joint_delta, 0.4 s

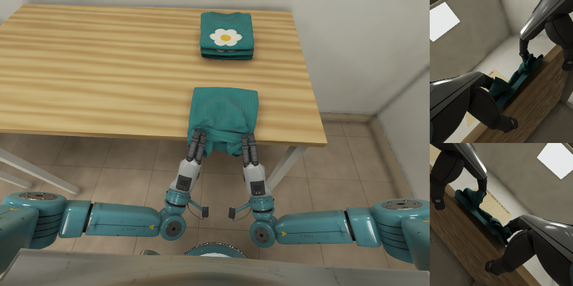R joints 43 26 -108 88 -90 -97 112, 445 -77 778, 99 7 -15, 14 19 97, 67, tips 15 7 125, 21 90 125, 4 89 125. L joints 39 27 -100 88 -97 -89 114, 446 61 782, 98 -14 -15, -13 19 -97, 66, tips 16 -7 125, 21 -88 126, 4 -89 125. Torso joints 229. Base. Camera 168 3 1266, 51 2 -86, 5 -100 0

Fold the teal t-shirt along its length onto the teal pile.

R503500501500494498499490t500503500i500493500m500493500 L498494505495497492491486t500487499i500510500m500506500
